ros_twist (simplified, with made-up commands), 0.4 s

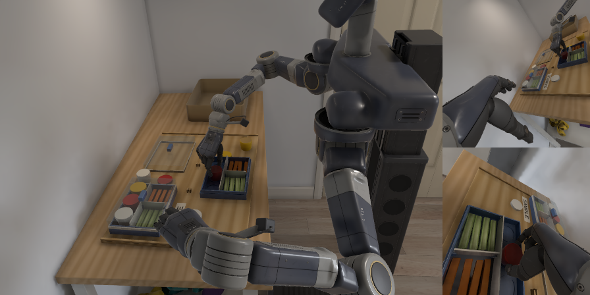R 446 -91 57, -2 -3 -100, 41 91 -3, 28, tips 15 16 124, 15 74 125, 6 45 62, -10 42 56, -22 42 51. L 403 438 248, 26 -31 -91, -59 70 -41, 96, tips 15 12 123, 21 -106 124, 4 -106 125, -13 -107 122, -28 -104 102. Base. Camera 230 926 788, 15 -84 -52, -99 -14 -6

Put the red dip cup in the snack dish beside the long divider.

right_twist: {linear: {x: 0.001, y: 0.000, z: 0.002}, angular: {x: 0.00, y: 0.00, z: 0.00}}
right_gripper: {position: 0.031}
right_thumb: {thumb_x: -0.003, thumb_y: -0.045, thumb_z: 0.005}
right_index: {index_x: -0.005, index_y: 0.042, index_z: 0.008}
right_middle: {middle_x: 0.000, middle_y: 0.000, middle_z: 0.000}
right_ring: {ring_x: 0.000, ring_y: -0.003, ring_z: 0.000}
right_little: {little_x: 0.000, little_y: 0.000, little_z: 0.000}
left_twist: {linear: {x: 0.000, y: 0.000, z: 0.000}, angular: {x: 0.00, y: 0.00, z: 0.00}}
left_gripper: {position: 0.096}
left_thumb: {thumb_x: 0.000, thumb_y: 0.000, thumb_z: 0.000}
left_index: {index_x: 0.000, index_y: 0.000, index_z: 0.000}
left_middle: {middle_x: 0.000, middle_y: 0.000, middle_z: 0.000}
left_ring: {ring_x: 0.000, ring_y: 0.000, ring_z: 0.000}
left_little: {little_x: 0.000, little_y: 0.000, little_z: 0.000}
cmd_vel: {linear: {x: 0.000, y: 0.000}, angular: {z: 0.000}}
